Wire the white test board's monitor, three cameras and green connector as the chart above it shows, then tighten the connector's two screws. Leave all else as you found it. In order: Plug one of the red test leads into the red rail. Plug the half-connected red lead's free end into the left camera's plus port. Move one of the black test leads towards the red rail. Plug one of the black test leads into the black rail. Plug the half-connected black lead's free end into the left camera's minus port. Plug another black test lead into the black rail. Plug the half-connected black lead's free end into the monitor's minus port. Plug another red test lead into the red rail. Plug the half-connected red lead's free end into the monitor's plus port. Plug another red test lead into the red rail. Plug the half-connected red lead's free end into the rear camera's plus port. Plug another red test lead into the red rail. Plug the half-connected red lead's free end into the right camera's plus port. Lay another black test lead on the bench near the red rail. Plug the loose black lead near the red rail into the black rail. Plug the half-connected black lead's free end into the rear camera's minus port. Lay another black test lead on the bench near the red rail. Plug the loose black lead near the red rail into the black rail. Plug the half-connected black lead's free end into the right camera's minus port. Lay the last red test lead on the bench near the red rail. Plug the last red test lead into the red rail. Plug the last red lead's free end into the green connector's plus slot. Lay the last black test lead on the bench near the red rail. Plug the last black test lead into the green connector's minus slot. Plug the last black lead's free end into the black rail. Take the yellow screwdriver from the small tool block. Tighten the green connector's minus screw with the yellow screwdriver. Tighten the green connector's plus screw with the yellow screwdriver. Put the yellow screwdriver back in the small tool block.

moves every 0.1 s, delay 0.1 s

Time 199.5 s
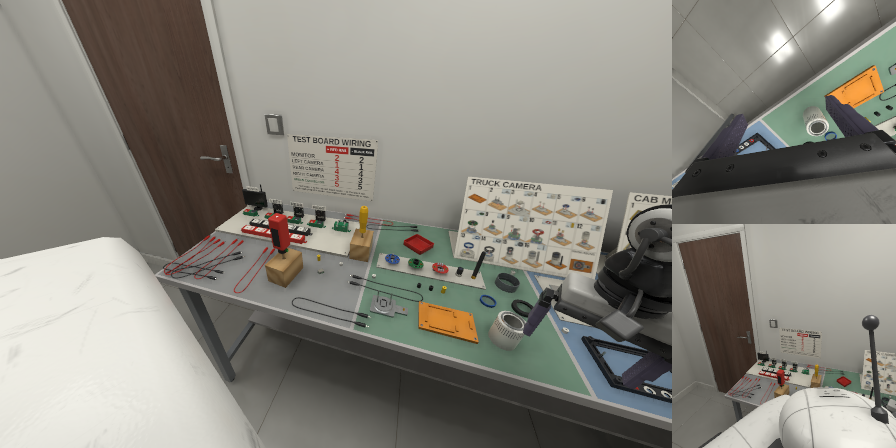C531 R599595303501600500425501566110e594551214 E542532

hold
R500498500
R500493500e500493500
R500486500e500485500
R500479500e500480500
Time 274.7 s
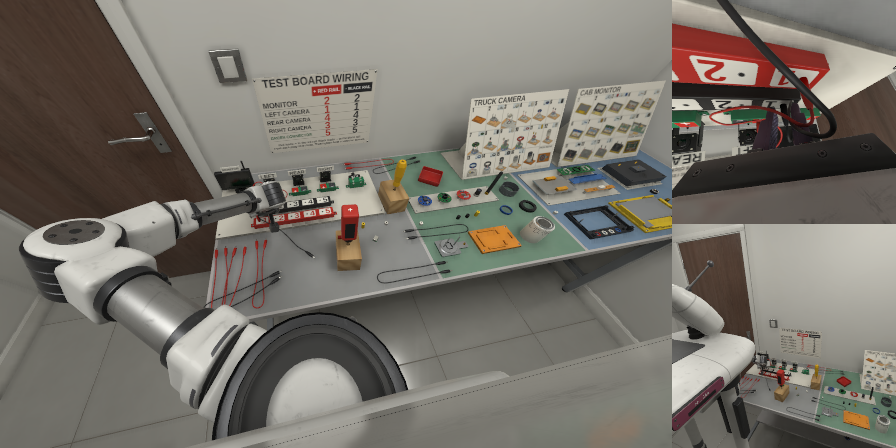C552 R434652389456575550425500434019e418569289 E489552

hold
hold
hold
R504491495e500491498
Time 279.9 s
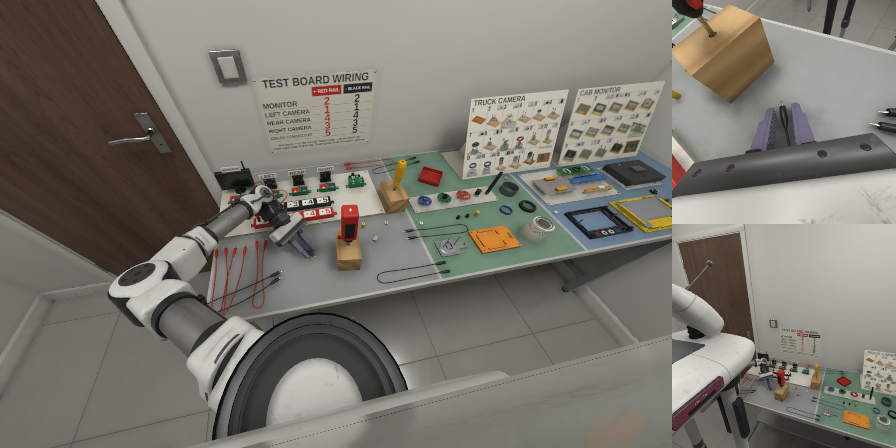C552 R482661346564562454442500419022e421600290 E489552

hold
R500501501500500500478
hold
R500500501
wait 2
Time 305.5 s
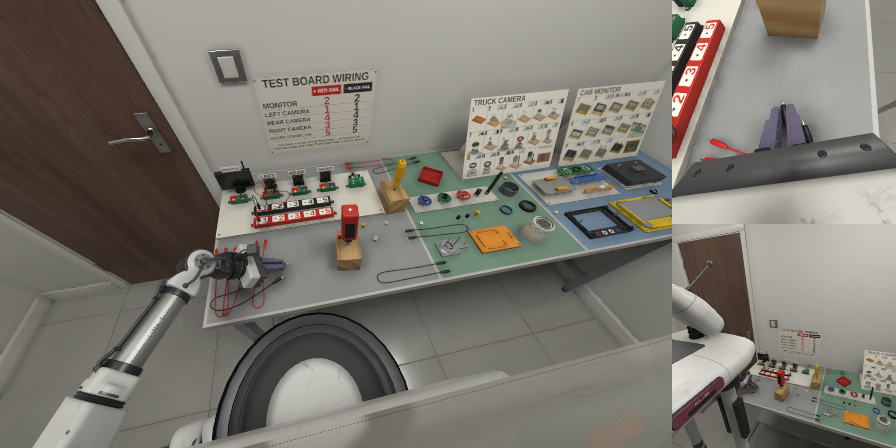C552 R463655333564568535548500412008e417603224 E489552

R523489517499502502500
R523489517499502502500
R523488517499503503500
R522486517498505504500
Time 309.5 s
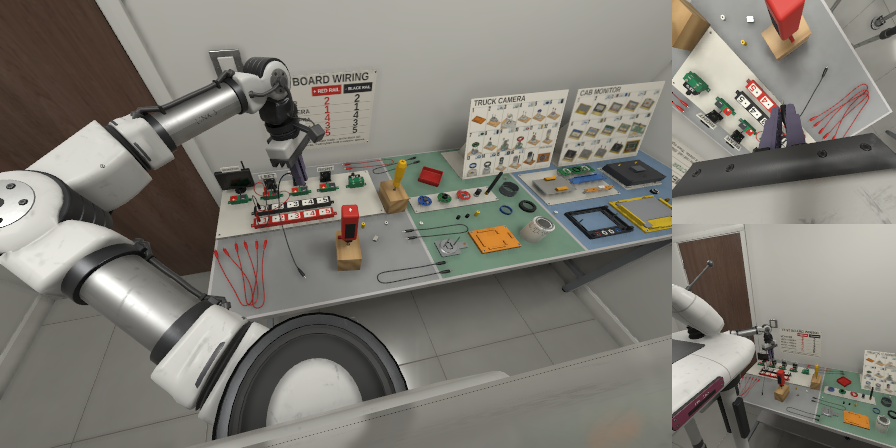C552 R480598363514599496469500405008e423549290 E489552

R456497537508512519500e510491510
R456503538509512519500e503507510
R457509537511512519500e499512507
R460517535512513518500e498510504
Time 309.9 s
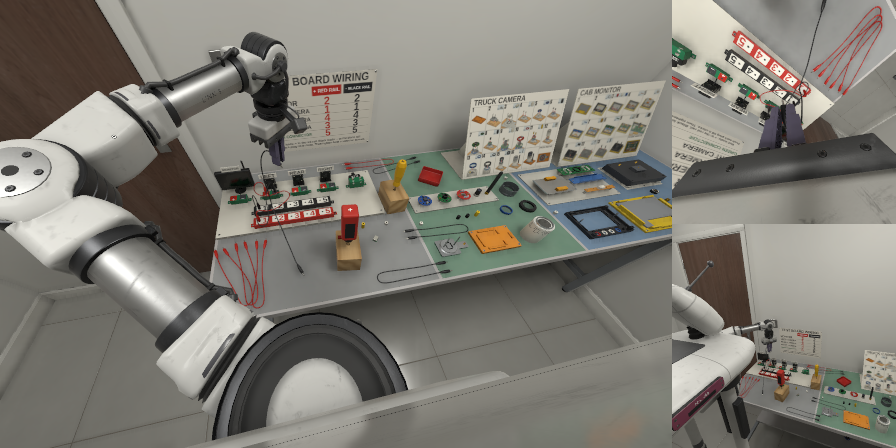C552 R463595378487599507452500412008e428545295 E489552

R467531528512513517500e494511498
R477544519512512516500e491515495
R489552510511511513500e490519494
R498555503510510511500e491522496
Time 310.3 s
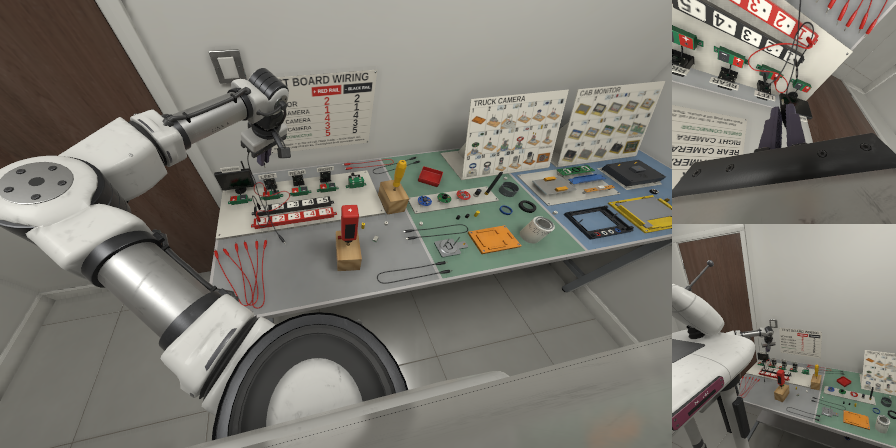C552 R449608390466590527437500422008e426551295 E489552

R501557500510509510500e492524498
R501555499510508509500e493526499
R502551499507506506500e495527501
R502545499505505504500e497526502
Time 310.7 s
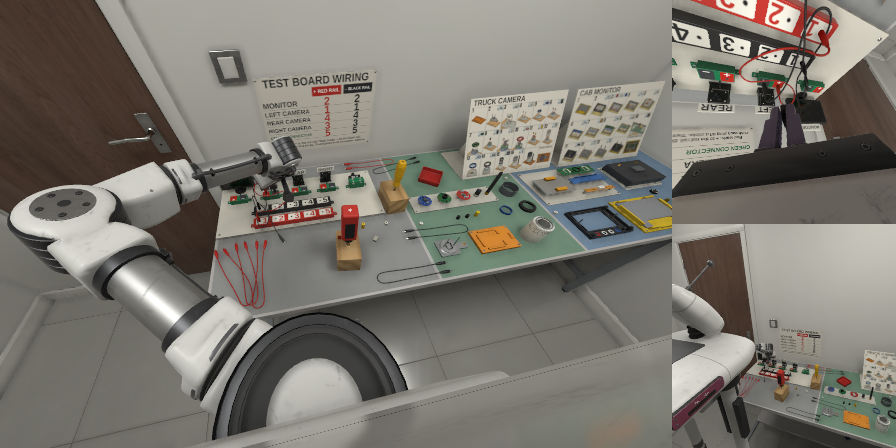C552 R447631391457578545428500431008e422561294 E489552

R502534499e499520503
R501524499e500515503
R501513500e501508503
hold
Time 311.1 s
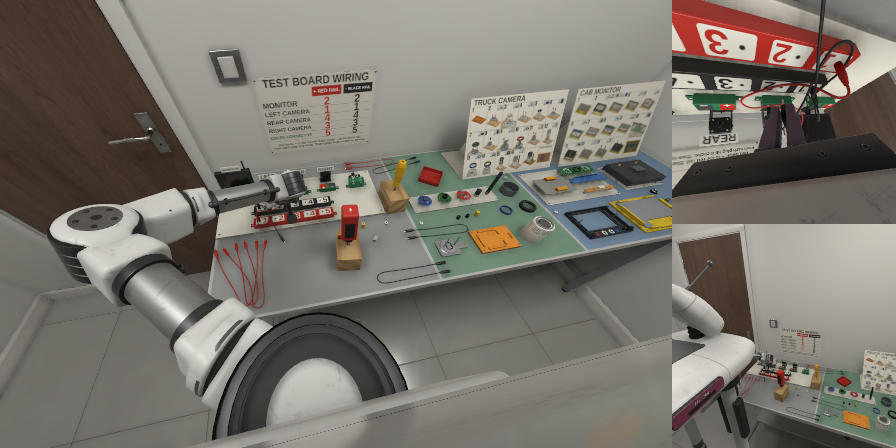C552 R448646391456574550425500434008e422570296 E489552

hold
hold
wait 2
R499499500
hold
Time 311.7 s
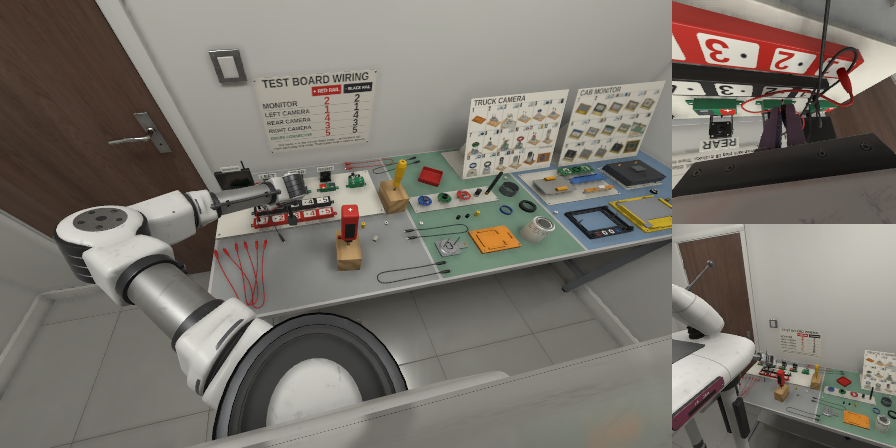C552 R448648391456574550425500434008e422570296 E489552

hold
hold
R500504499
R499507499
R499507500
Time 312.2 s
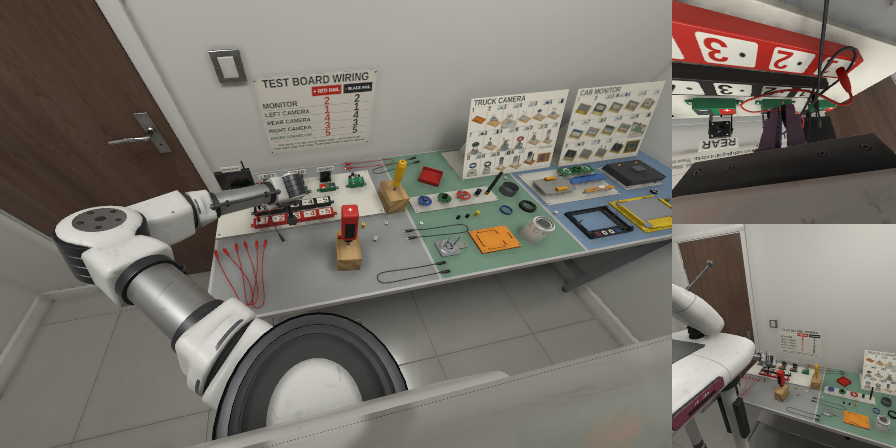C552 R448648391456575550425500434008e422571296 E489552

R500505500
R501505500
R500505500
hold
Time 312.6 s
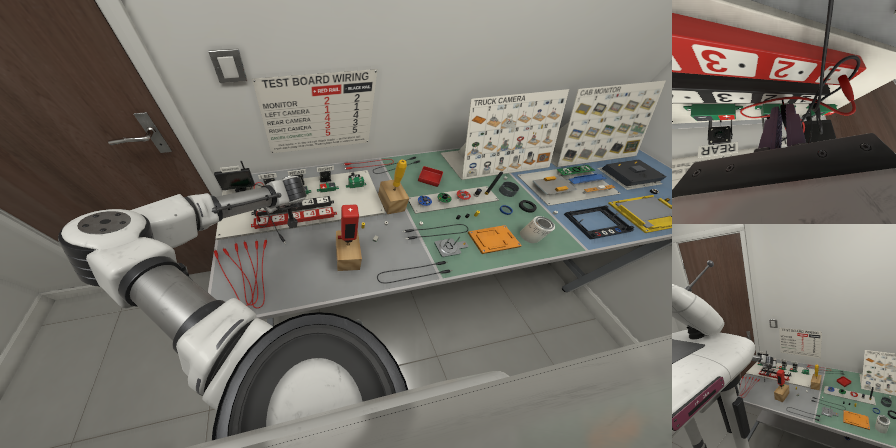C552 R447650391456574550425500434008e422573296 E489552

hold
hold
R500503500
R500505500
R500506500
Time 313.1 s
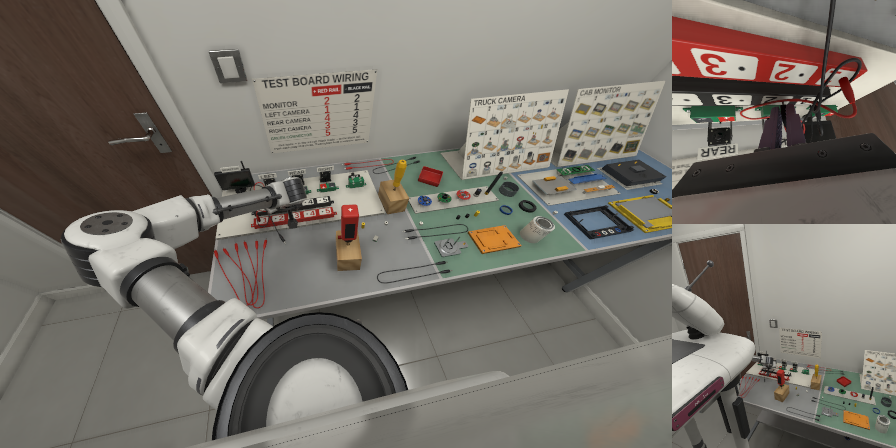C552 R447651391456574550425500434008e422573296 E489552

R500507500
R500507500
R500508500
R500509500
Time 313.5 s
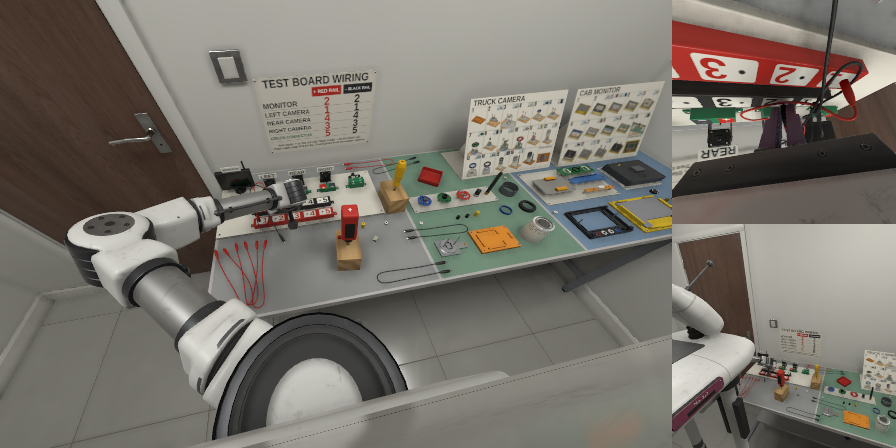C552 R447652392455574551425500434008e422574297 E489552

R500510500
R500510500
hold
hold
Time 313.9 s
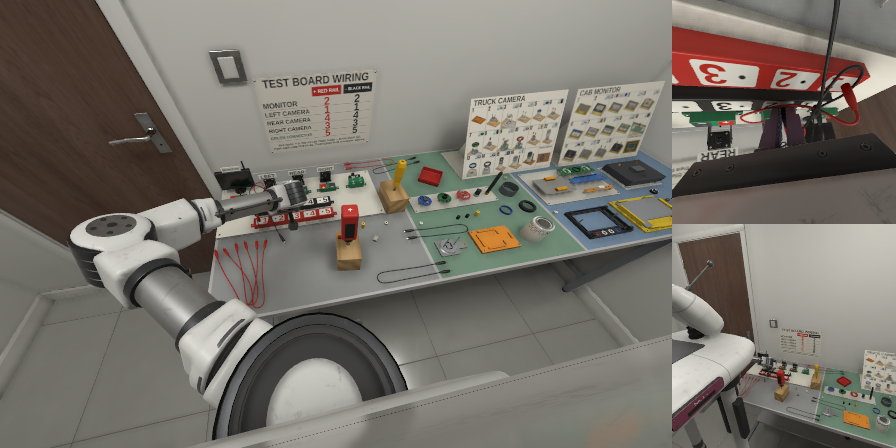C552 R447653391455574551425500434008e422575297 E489552

R500502500e500496500
R500498500
R500497500
hold
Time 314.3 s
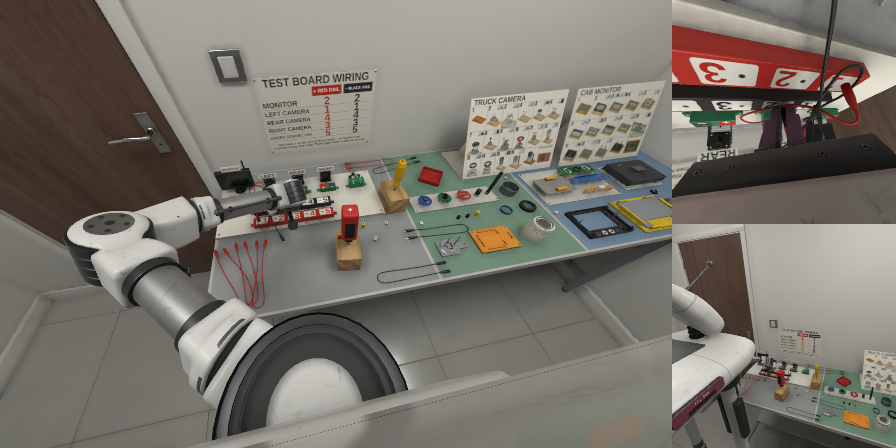C552 R447653391456575550425500434008e422574296 E489552

hold
R500498500501500500511
R500499500
hold
hold
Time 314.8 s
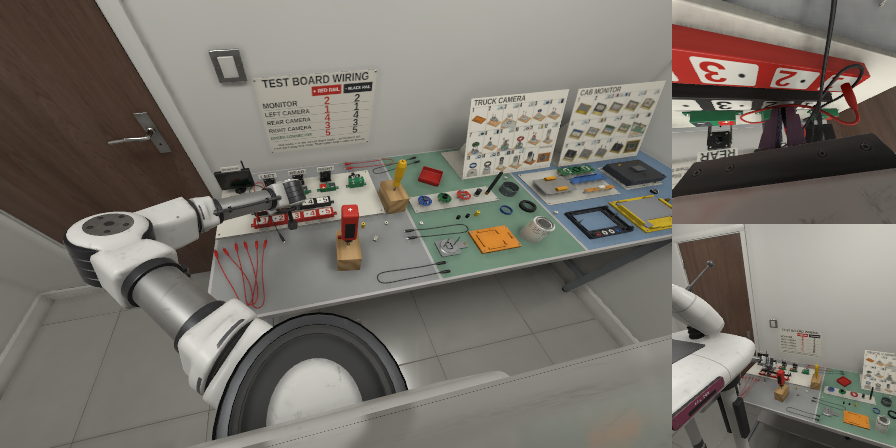C552 R447653391456575550425501434015e422574296 E489552

hold
hold
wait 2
R504491495
R508480490
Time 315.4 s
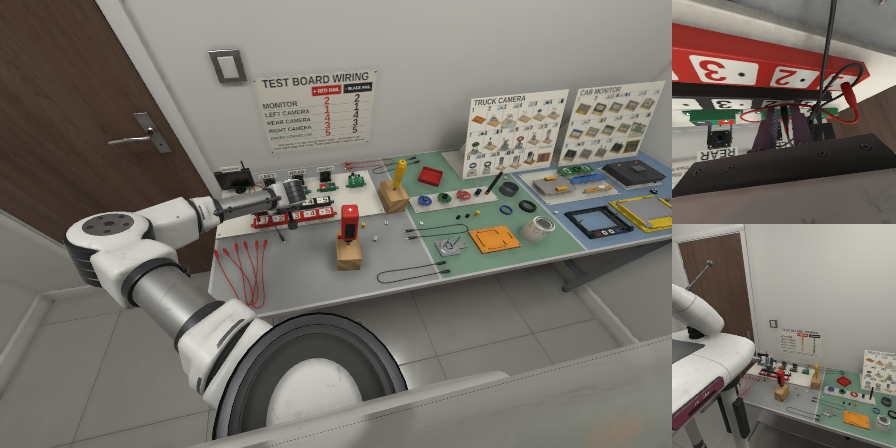C552 R447652391456574550425500434019e422574296 E489552

R510467488e498476493
R510459488499500500503e498471491
R507453489498500499500e498469488
R504453487496500497500e497470484
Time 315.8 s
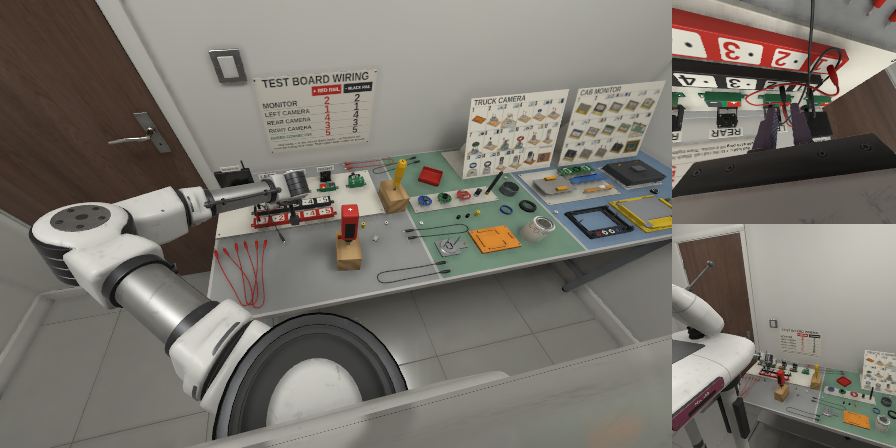C552 R451639386456574550425500434019e421565293 E489552

R504468475489502491500e494474476
R506487463482503485500
R506502459479504483500
R506514461478504483500
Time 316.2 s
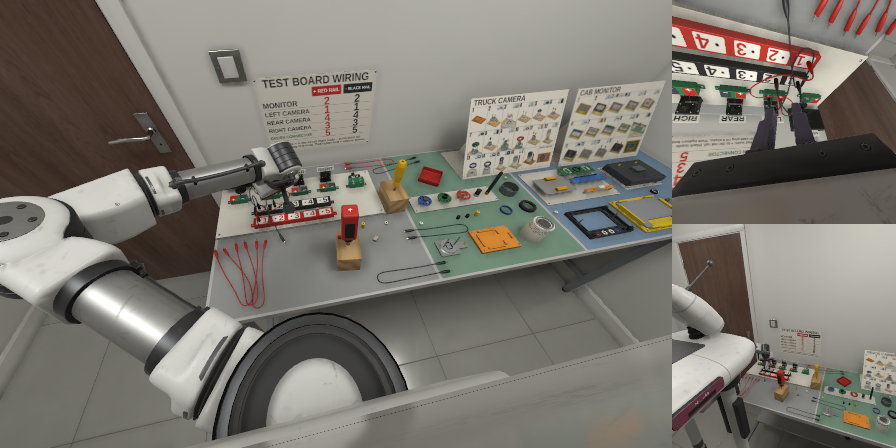C552 R454625376468586539423500436022e418555284 E489552

R505528470478504483500
R504540480479504484500e496526504
R502546490484503488500
R501544496489502493500
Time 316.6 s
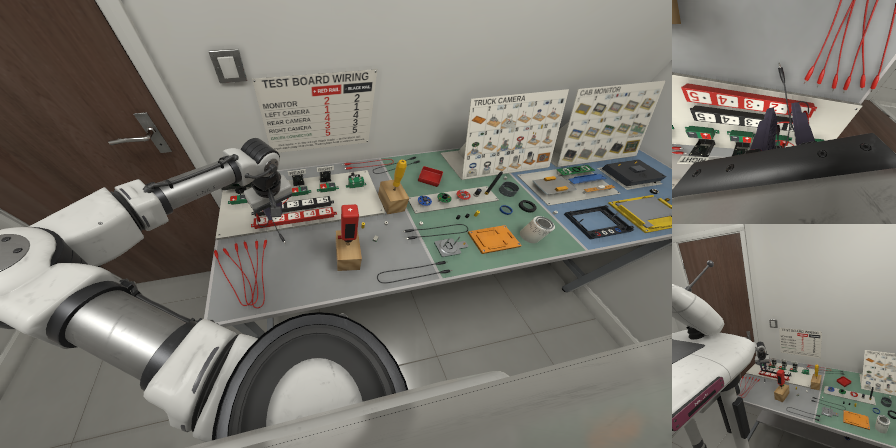C552 R456636362493599510419500441022e415562280 E489552

R501535499494501496500
R500524500
R500512500
hold
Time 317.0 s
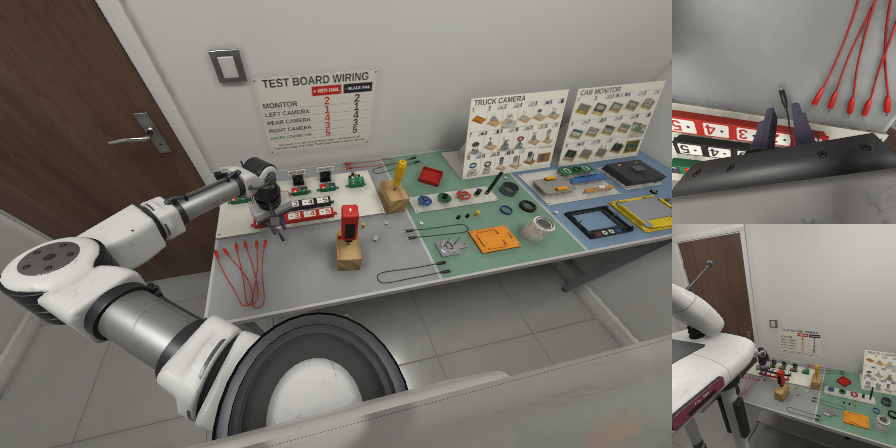C552 R456652361500600500418500443022e416573283 E489552

hold
R501510499e501500502
R501519499500501500500e501506503
R501520500
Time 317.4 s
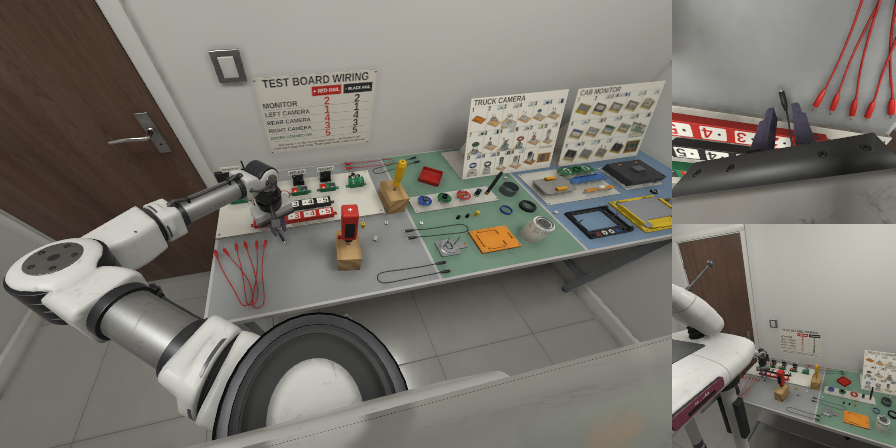C552 R457654361500600500418500443022e416573284 E489552

R501517500
R501512500
R500507500
R499505500
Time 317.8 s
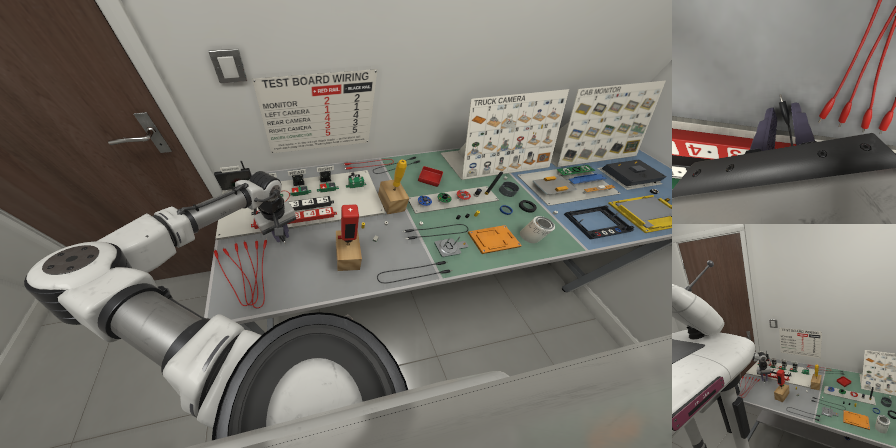C552 R457661361500600500417500444022e416578285 E489552

R499504499
hold
hold
hold
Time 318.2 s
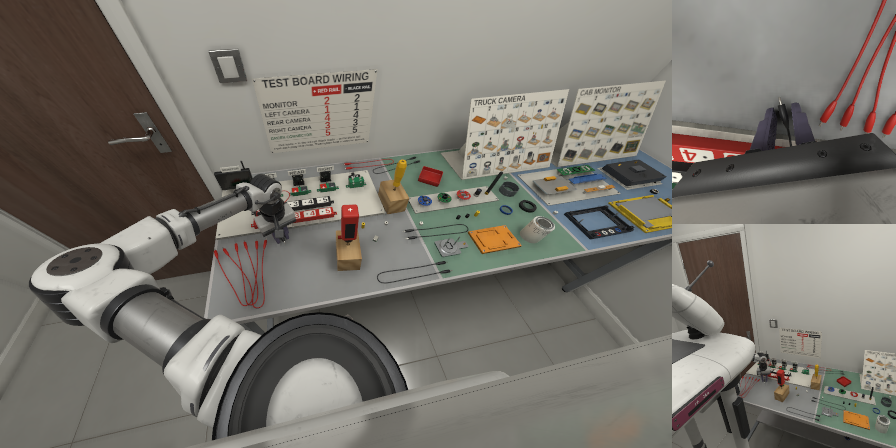C552 R457663361500600500417500444022e416579285 E489552

R500501500
R500502500
hold
hold
R500501501
R500500502
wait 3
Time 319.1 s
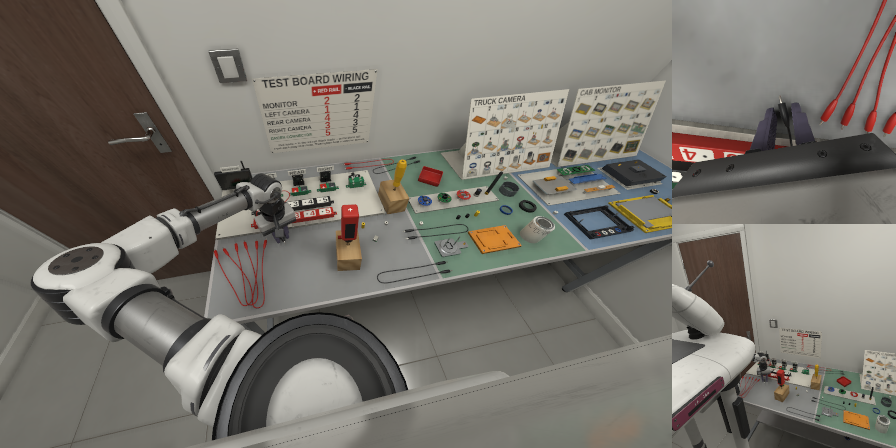C552 R457663362500600500417500444022e416579285 E489552

R499500500500500500478
hold
hold
hold
hold
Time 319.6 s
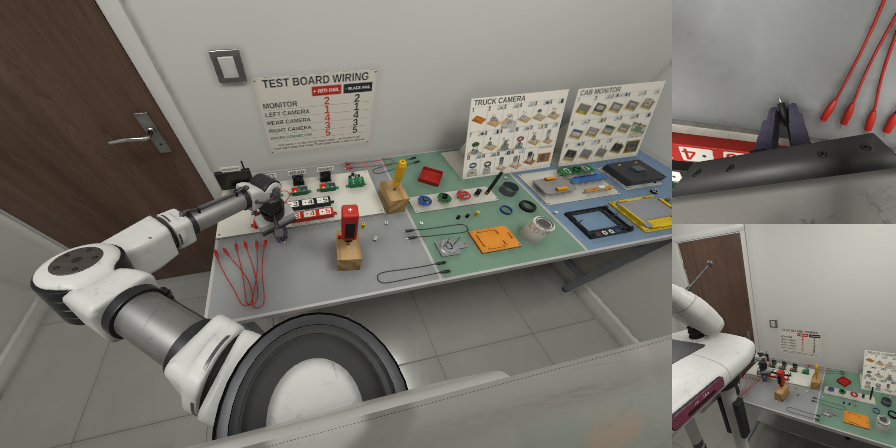C552 R456663362500600500417500444010e416579285 E489552

hold
hold
hold
R500489500
R500478499
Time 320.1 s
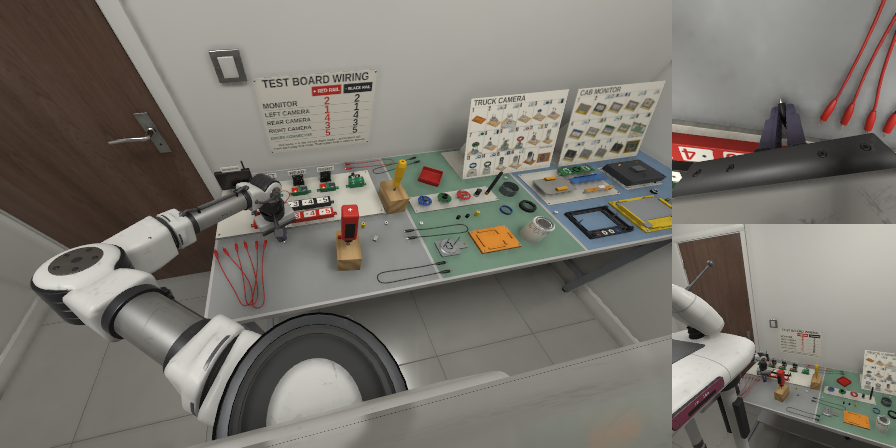C552 R456663362500600500417500444008e416579285 E489552

R501472490e497480491
R502472480
R503482466
R504496457
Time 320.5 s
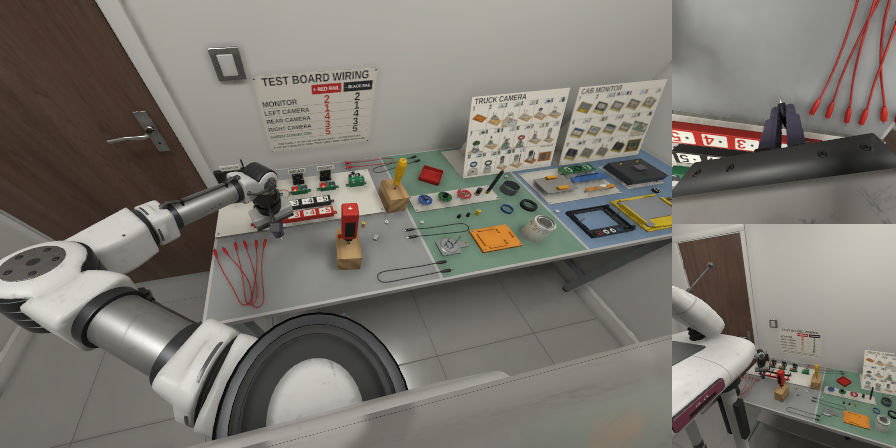C552 R457650355500600501417500444008e414570280 E489552

R503513466
R501524482e497510491
R501525494e499510500
R501519499e500507503
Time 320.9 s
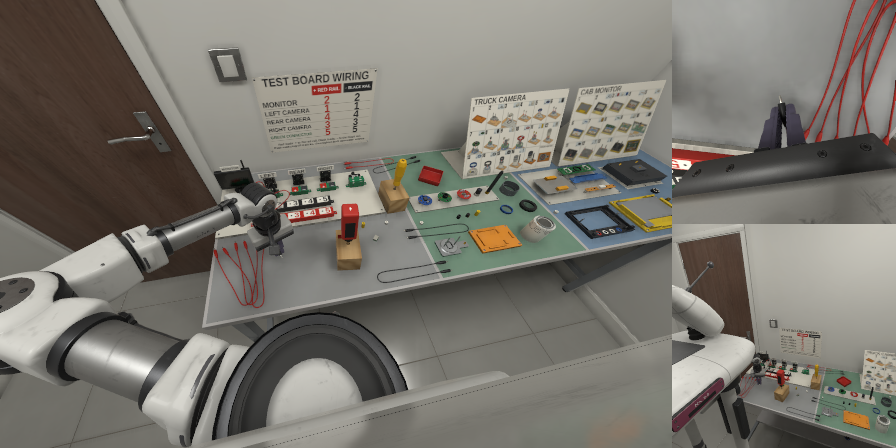C552 R458657343500600500418500443008e411572270 E489552

R500512500e499506503
R500507500
R500504500
R500502500
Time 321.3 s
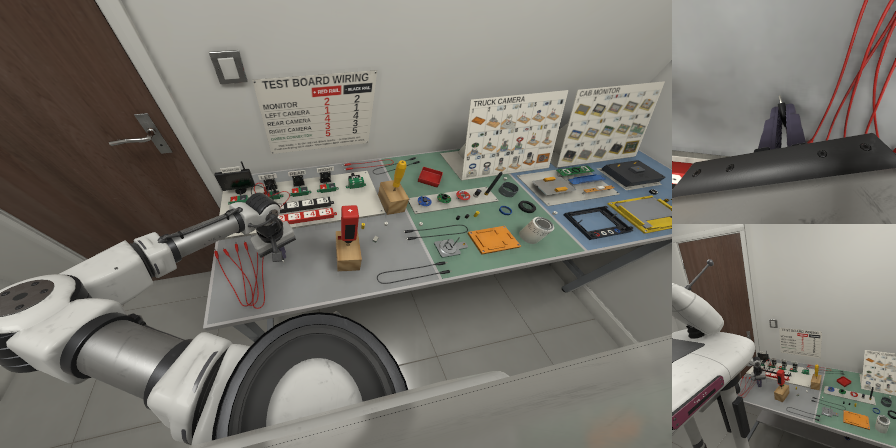C552 R458663343500600500417500444008e412576271 E489552

hold
hold
R500500500500500500514
hold
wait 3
